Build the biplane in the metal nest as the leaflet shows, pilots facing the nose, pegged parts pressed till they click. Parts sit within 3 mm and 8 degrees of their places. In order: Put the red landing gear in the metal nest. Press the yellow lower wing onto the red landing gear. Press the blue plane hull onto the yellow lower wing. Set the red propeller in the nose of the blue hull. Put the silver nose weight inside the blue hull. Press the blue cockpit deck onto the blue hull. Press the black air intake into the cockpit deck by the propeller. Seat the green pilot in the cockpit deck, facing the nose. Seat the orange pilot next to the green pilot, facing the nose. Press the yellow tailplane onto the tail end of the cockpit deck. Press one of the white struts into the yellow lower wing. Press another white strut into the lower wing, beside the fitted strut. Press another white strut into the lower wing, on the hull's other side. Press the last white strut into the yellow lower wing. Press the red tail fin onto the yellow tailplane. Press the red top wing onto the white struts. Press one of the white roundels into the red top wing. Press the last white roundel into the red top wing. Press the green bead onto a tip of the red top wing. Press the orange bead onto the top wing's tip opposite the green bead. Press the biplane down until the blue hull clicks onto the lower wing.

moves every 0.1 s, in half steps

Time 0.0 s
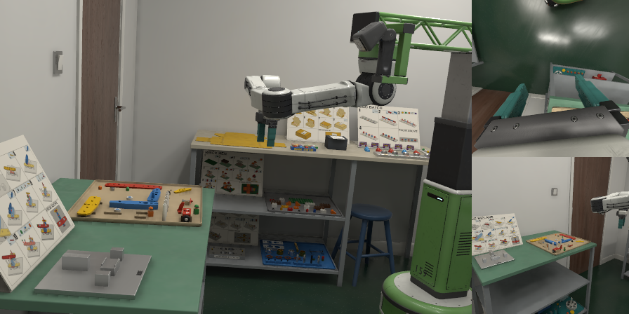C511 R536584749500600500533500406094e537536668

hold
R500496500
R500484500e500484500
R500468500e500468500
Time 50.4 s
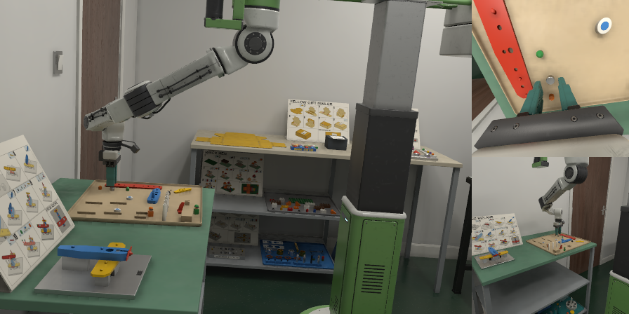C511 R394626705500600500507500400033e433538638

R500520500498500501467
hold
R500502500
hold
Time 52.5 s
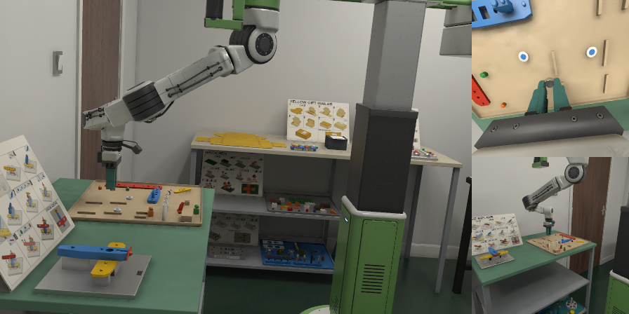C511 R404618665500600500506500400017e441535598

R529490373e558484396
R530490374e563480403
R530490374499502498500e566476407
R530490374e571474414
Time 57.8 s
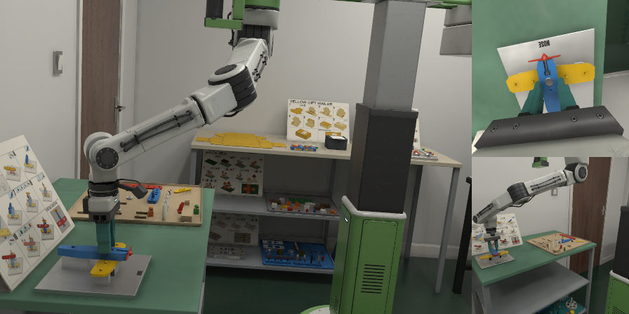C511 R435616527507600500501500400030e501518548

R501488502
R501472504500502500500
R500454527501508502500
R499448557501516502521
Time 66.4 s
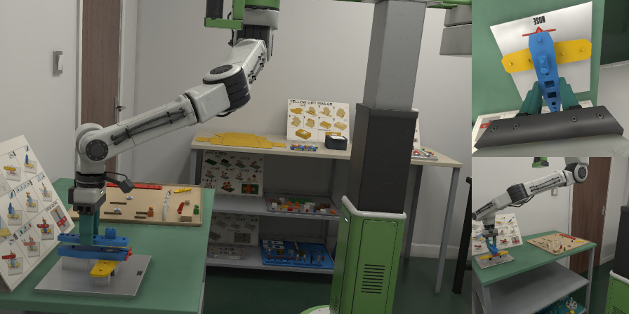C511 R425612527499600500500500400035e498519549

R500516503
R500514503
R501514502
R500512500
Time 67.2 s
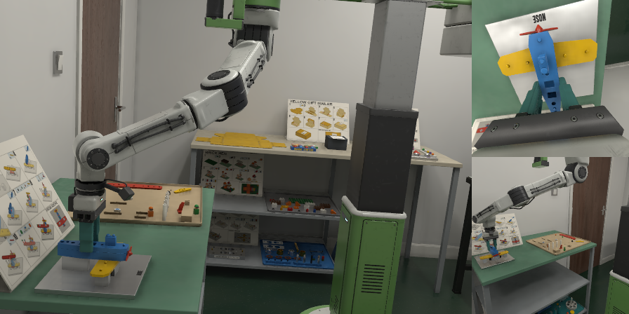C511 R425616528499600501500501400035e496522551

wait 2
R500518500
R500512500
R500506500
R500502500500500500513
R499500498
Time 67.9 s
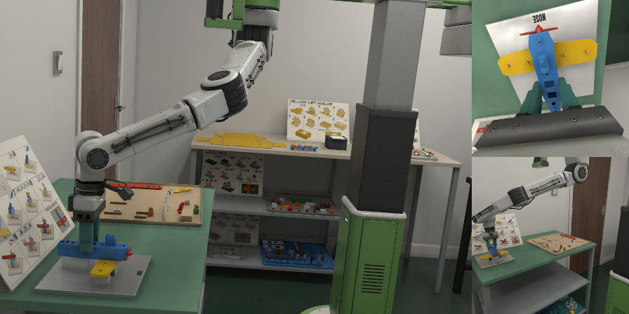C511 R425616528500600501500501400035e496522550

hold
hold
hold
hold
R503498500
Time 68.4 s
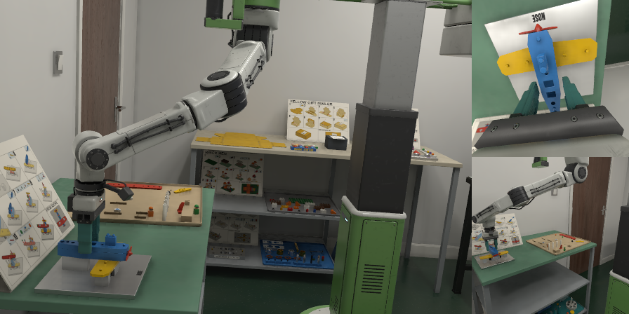C511 R425616527499600501500501400048e496522551

R503486500e505486494
R500472500e506476491
R500458500
R501452504500498500500
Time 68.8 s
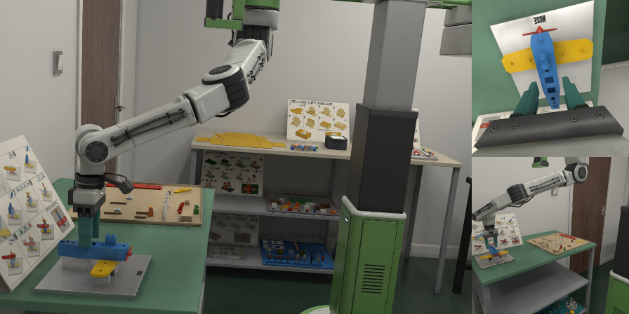C511 R425610527499600501500501400048e497518549

R500456527501494502500
R499466557500490500481
R501484590500484500500e514480492
R501498613500480500500
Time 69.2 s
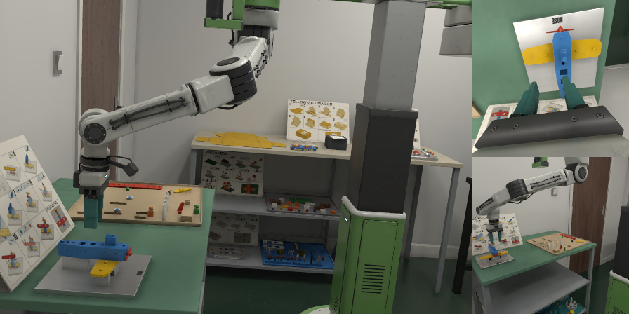C511 R425603539499600500508500400048e501514547

R502506625502478499500
R501510628502478499500
R501512628502478499500e482512506
R501512628502478499500e471514508
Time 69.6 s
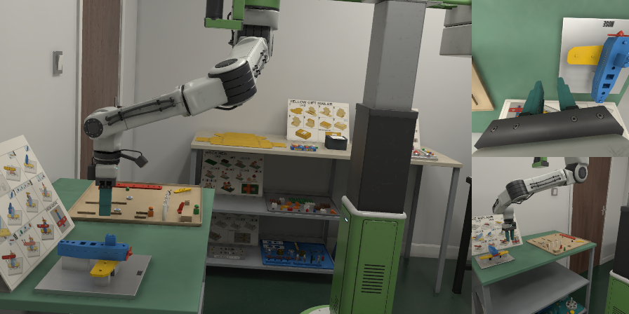C511 R425605565499600500524500403029e500515547

R500510626500478500500e467520512
R501510628500478500500e460528517
R501510628502478499500e454532521
R500510626502478499500e450536526
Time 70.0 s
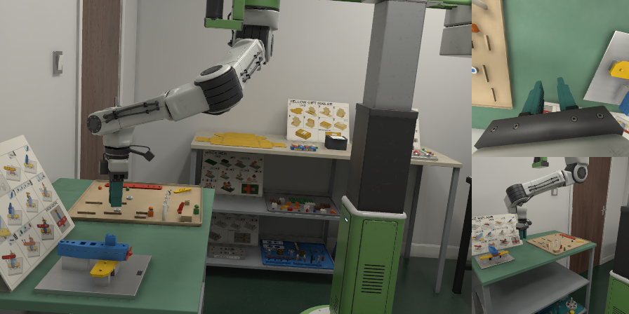C511 R425608592499600500539501408029e492520551

R503510626500476500500e447544533
R505510627500476500500e445546537
R510510626500478500500e443548544
R512510625500478500500e445550550
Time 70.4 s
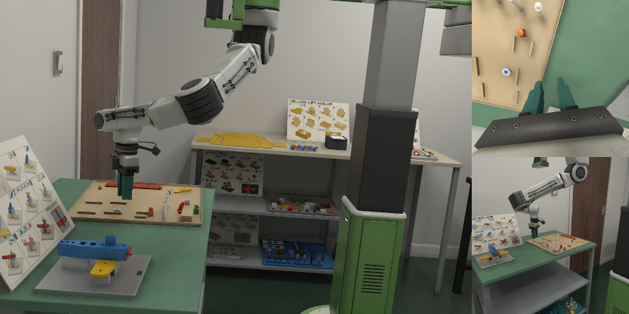C511 R426610618499600500554500416029e480530559

R514512625500476500500e446554559
R519512625502476499500e451556565
R524510626502478499500e453558571
R528510623500478500500e456558576
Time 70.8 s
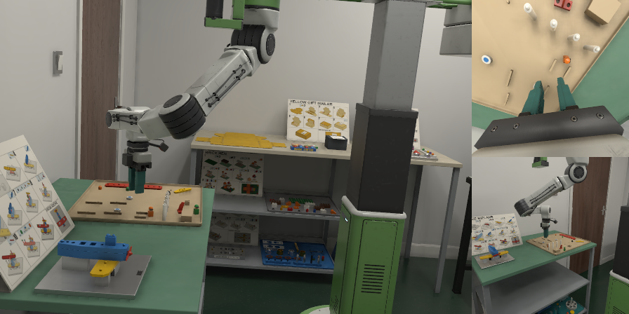C511 R430612645500600500567500426029e469542572

R530510624500478500500e462558584
R534510621501478502500e469556589
R535510620501478502500e472554594
R538512621500478500500e477552601
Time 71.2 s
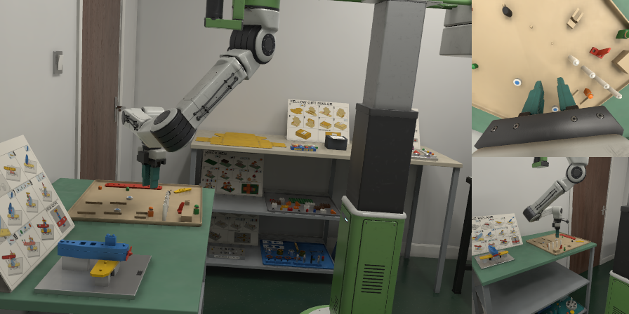C511 R437615670500600500578501438029e462554591

R536512622500478500500e484548608
R537512619500478500500e491544607
R533516607501480502500e497536598
R528520590501482502500e502528585
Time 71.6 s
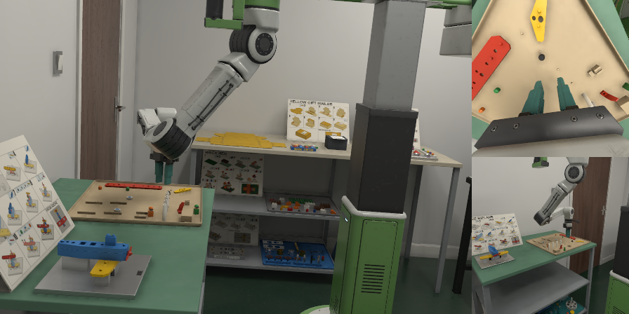C511 R444618695500600500587500451029e459563613

R519520563501488502500
R510520535
R502512513501498502500
hold
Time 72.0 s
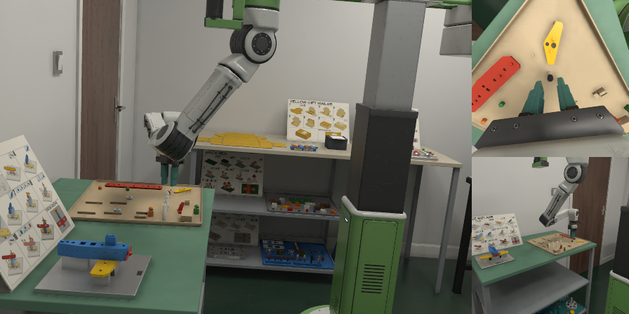C511 R447622704499600500590500456029e460566622

hold
hold
R500510500
R500520500
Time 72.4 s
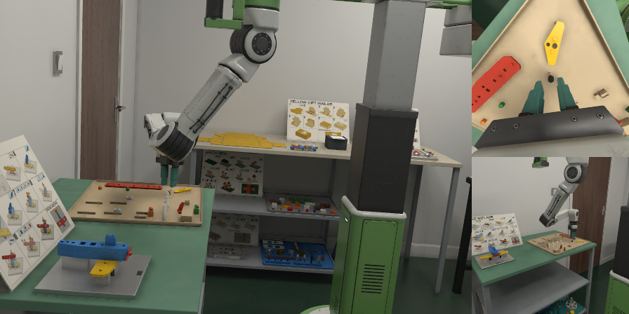C511 R447623704499600500590501456029e461566622

R502532499500500497500
R500536497
R500530500
R500520500500500500471
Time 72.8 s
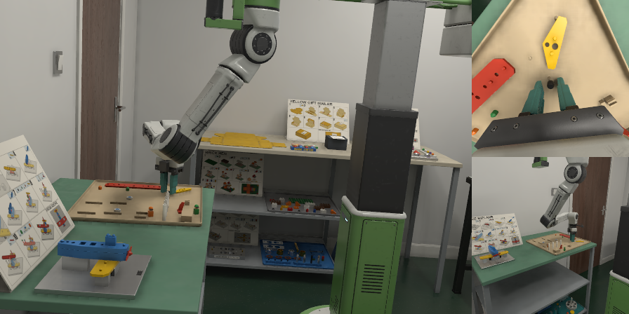C511 R447629704500600500590500456029e463567622

R500510500
hold
hold
hold
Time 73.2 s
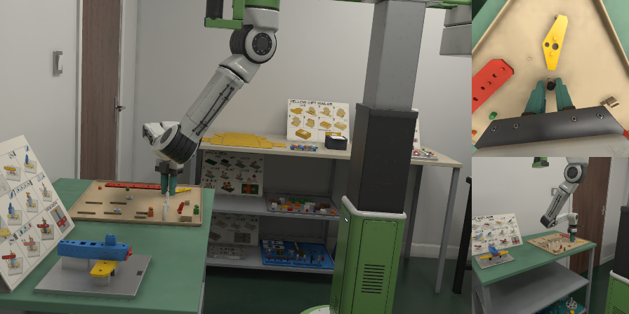C511 R447630704500600500590500456019e463568622

hold
hold
hold
R500496500
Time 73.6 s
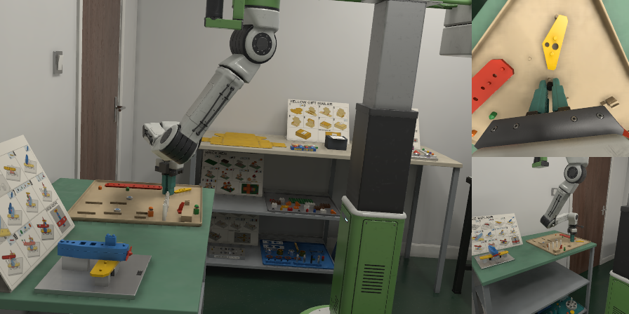C511 R447630704500600500590500456013e463568622

R500486500
R499474496500502500500e487490492
R493464470500506500500
R483460439500512500500
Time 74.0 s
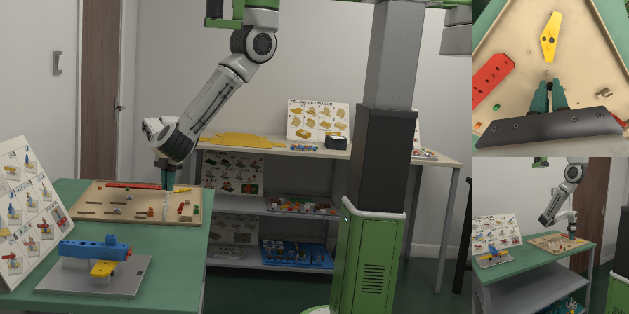C511 R446624700500600501589500453013e461566620

R470464408500516500500e492470414
R466472389500520500500e496460399
R464478378499522498500e504452393
R462480377499522498500e511448396
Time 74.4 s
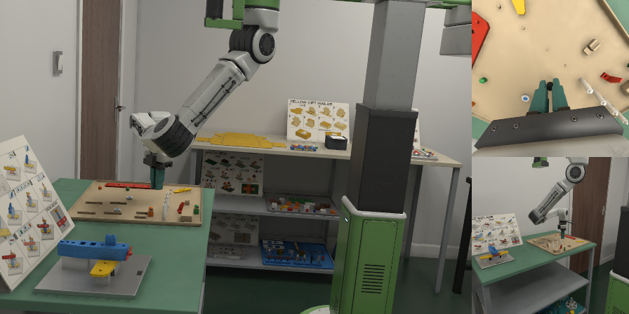C511 R439619677500600501581500441013e461558599

R462482377499522498500e516446399
R465482377500524500500e523444402
R470482376500524500500e529440407
R474482376500522500500e537438414
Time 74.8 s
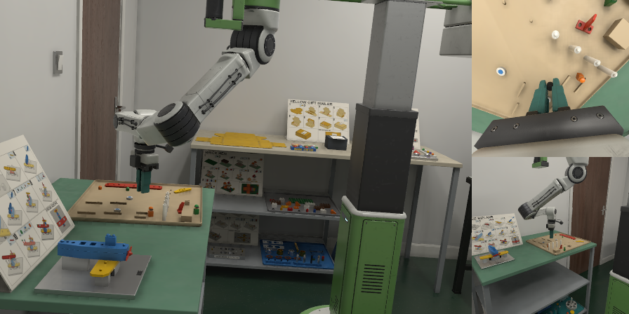C511 R432615651500600501570501428013e466546578

R480482374500522500500e545438418
R486482372500522500500e551438424
R493482371500522500500e556436430
R499482372497524500500
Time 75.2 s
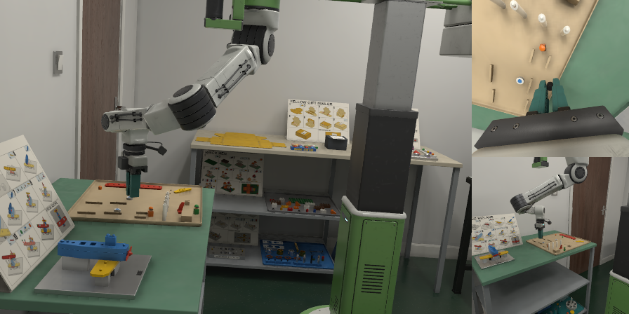C511 R429611624500600501557501418013e477533562

R505482373498524501500
R510482374500522500500
R517482374500522500500
R520482374500522500500e572444463
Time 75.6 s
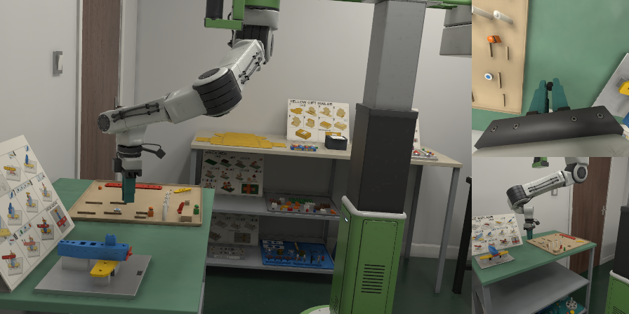C511 R432608597500600500542501409013e492521551

R523482375500522500500e567442469
R525480374499524498500e565452477
R525482374499524498500e564462483
R523482375500522500500e558466488
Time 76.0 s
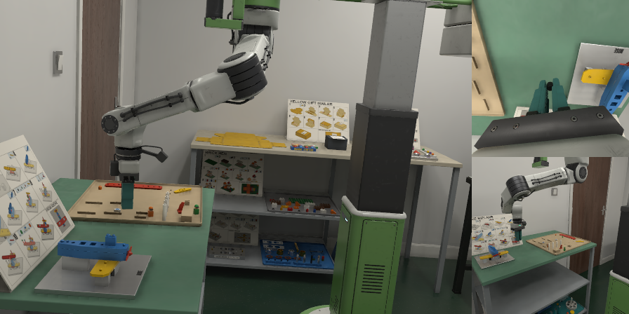C511 R437604570500600500527500404013e506511546

R523482375500522500500e553470491
R523482375498522501500e548476495
R525486374498522501500e538484497
R524492376500522500500e527496500
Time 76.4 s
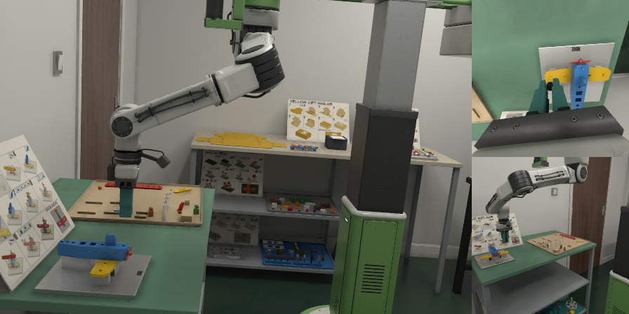C511 R442600543500600500511500401013e516506544

R520510392500520500500e511510502
R515530412498518501500e501522504
R510536446
R505532476
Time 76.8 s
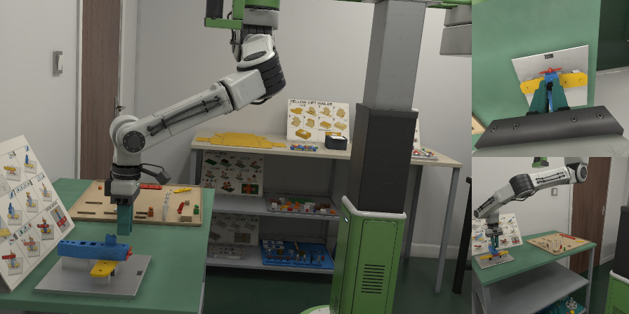C511 R445606528500600501501501400013e517510545

R501520494499502498500
hold
hold
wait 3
R500498503
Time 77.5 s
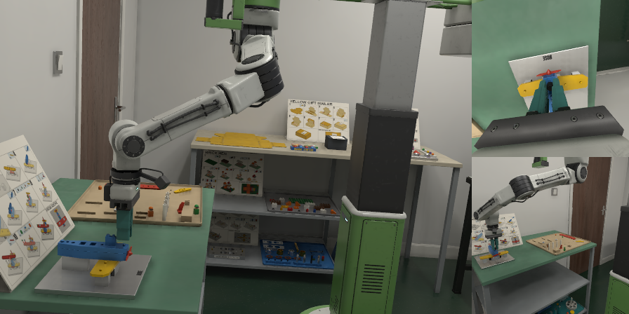C511 R445608527500600500500500400013e516511546

hold
hold
hold
R500508500500500503500
R498514501
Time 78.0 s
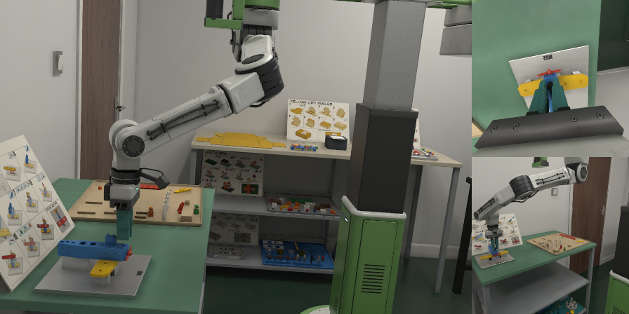C511 R445608528500600500500500400013e516512546

R500516500
R500514500
R500512500
R500512500
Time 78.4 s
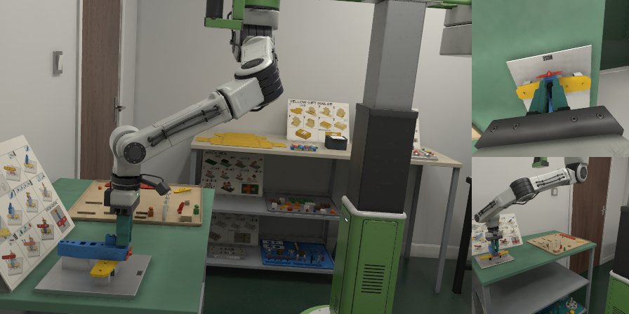C511 R445611528499600500500500400013e516514546

R500512500
R500514500
hold
R498508501
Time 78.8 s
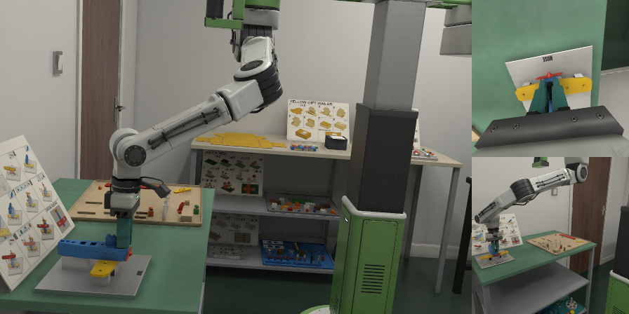C511 R445613528499600500501500400013e516515547

hold
hold
R498504501
R498500501500500500513
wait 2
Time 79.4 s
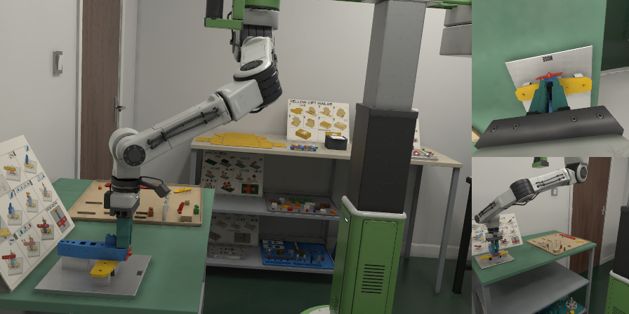C511 R445612528500600500501500400013e515515546

hold
R500500500
hold
R500496500
R500484500
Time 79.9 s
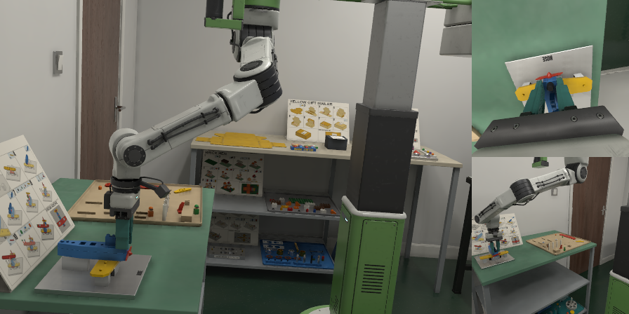C511 R445613528499600500501500400026e516515547

R501470504
R506452523500506500500e519462492
R514442549500512500505e530450491
R522458585500518500500e535458494
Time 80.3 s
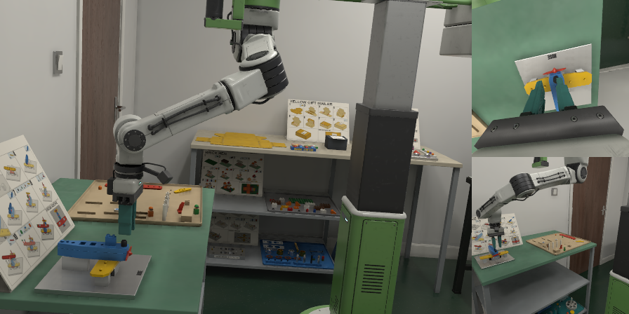C511 R446603533499600500496500400026e519508545

R529484612500524500500e533474498
R533502627500528500500e523488501
R534510629502528499500e511500502
R533514627502530499500e498504501
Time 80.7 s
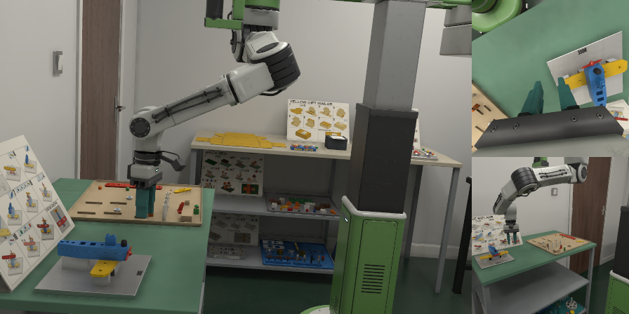C511 R453602557499600499478499402031e525504545

R533516627502530499500
R533514627500528500500
R534516629502528499500
R533516627502528499500
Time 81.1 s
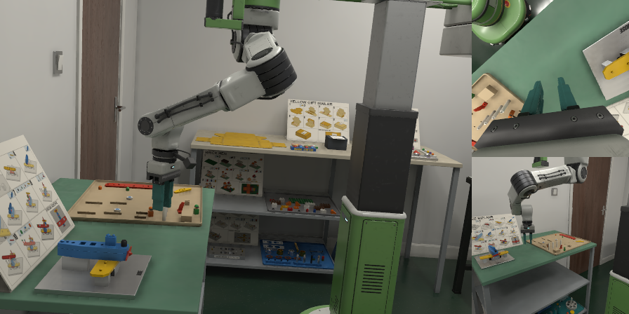C511 R459606584499600500458499409031e522508545

R533514627500528500500
R533514627500528500500
R533514627502528499500
R533514627502528499500
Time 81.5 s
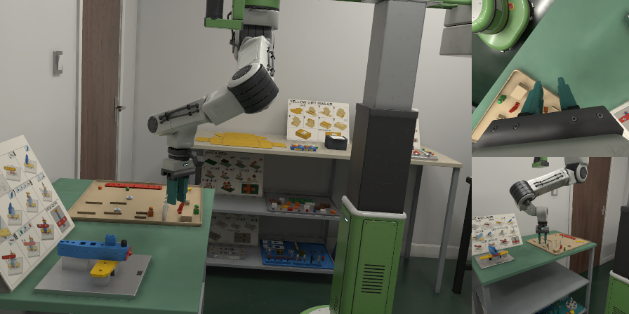C511 R466609611499600500440500420031e511520548

R533514627500528500500
R534516626499528498500
R533518624499528498500
R529520615500526500500
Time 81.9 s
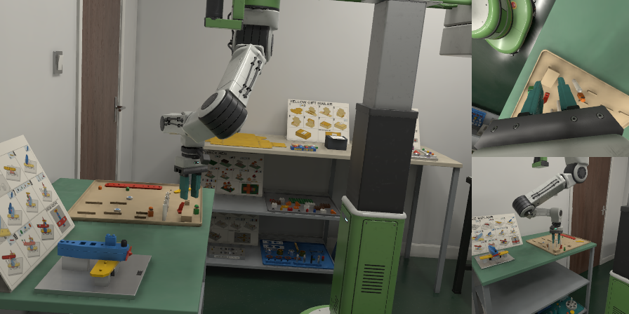C511 R473613637500600500425500434031e494538559

R527522599500522500500
R518522566500514500500
R510520537500508500500
R503512515
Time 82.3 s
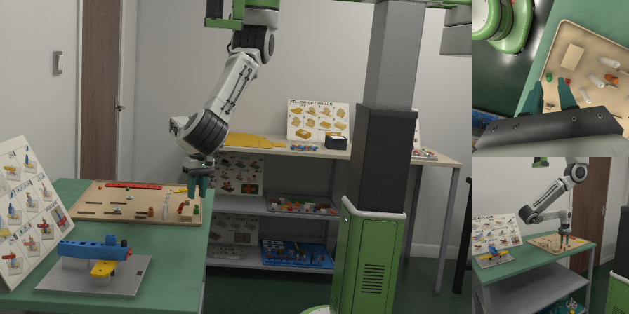C511 R477617653500600500418500443031e485550570

hold
R500500500
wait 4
R502500499
hold
hold
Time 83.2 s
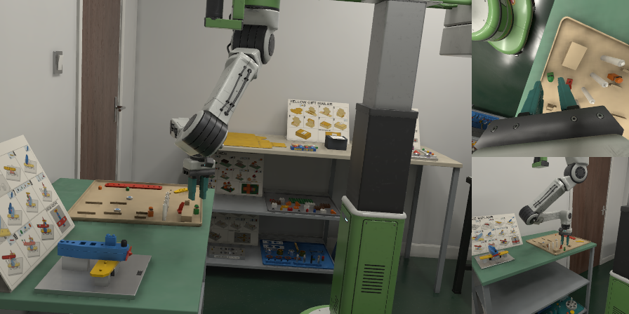C511 R477618653500600500418500443031e485550571

hold
R499510498
R500522497502500499500
R500536497
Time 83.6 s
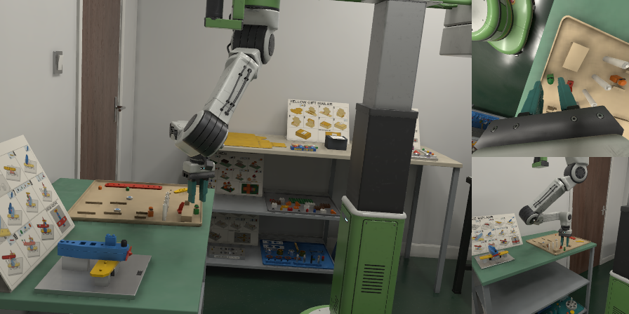C511 R477621653500600500418500443031e485550570

R499542498e510508503
R500534500e509510506
R500522500500500500469
hold
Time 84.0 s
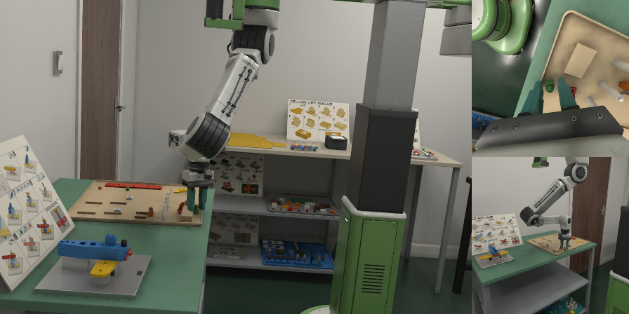C511 R477628652500600500418500443031e487551571

hold
hold
R500500500
hold
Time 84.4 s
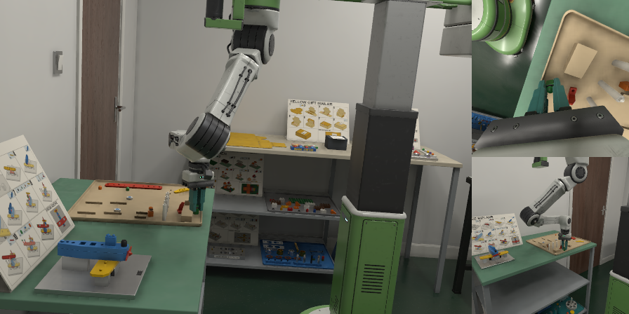C511 R477628653500600500418500443015e487551571

hold
hold
R500498500
R500486500
R500472497
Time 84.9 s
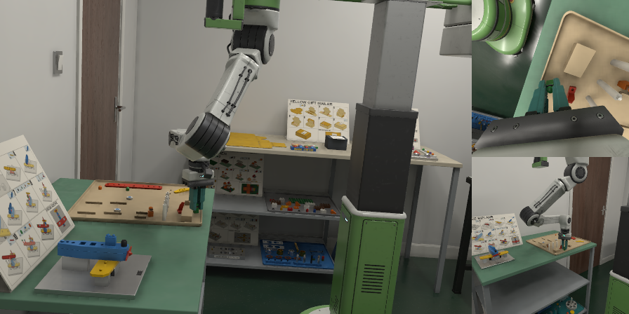C511 R477626652500600501418500443015e487551571

R493450483500496500500
R485434462500492500500
R472438431500486500500
R462452404500478500500e550422429
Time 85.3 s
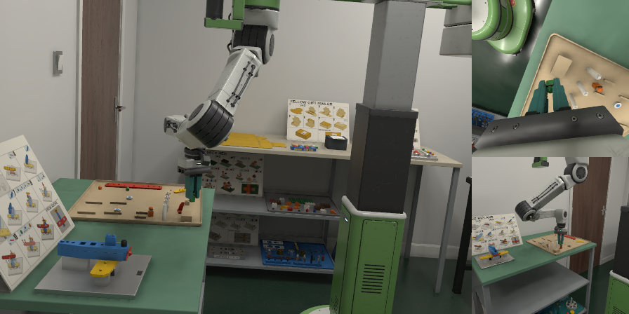C511 R473614642500600500422500437015e489543563

R455468387500474500500e567416432
R454478382500474500500e569416442
R452482382500474500500e565422453
R452484382500474500500
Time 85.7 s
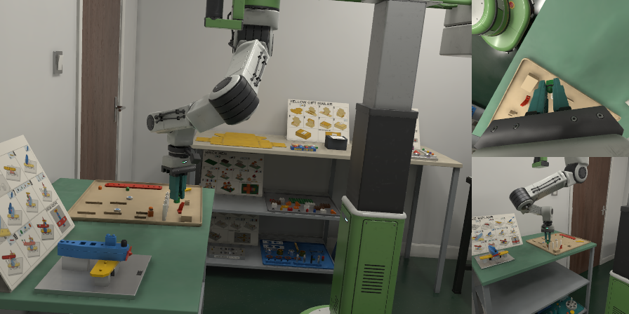C511 R463609617500600501436501423015e502525551

R453484381500474500500
R453482381500474500500
R452482382498474501500
R453484384498474501500
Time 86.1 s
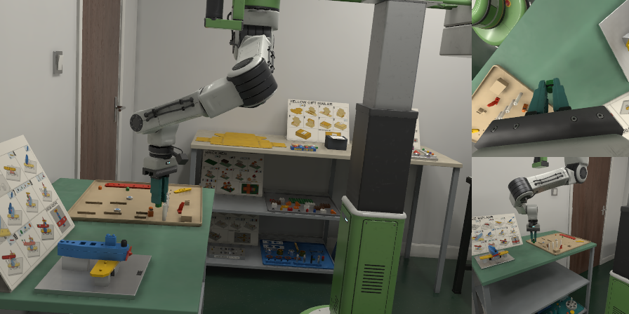C511 R453605592500600500451500413015e512514546

R453484384500474500500
R453484384501474502500
R453482381498474501500
R453482381498474501500
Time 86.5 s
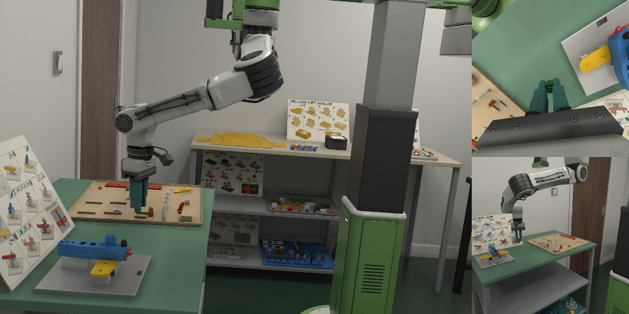C511 R443602567500600501469501405015e515509545

R453482384500474500500e486490498
R453484384500474500500e474494499
R453488384498474501500e466500500
R454496385498474501500e461510504
